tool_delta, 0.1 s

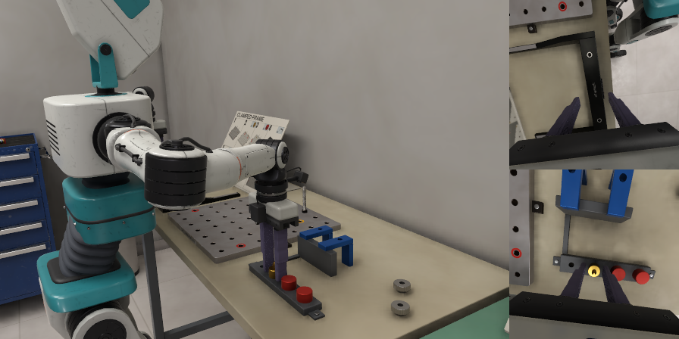R 23 445 859, 0 100 0, 48 0 -88, 41. L -391 357 1516, 0 100 0, -87 0 -50, 69. Base. Camera 1337, -1 24 97, 100 5 0

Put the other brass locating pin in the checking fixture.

R500500500500500500460 L500500500 B500500500
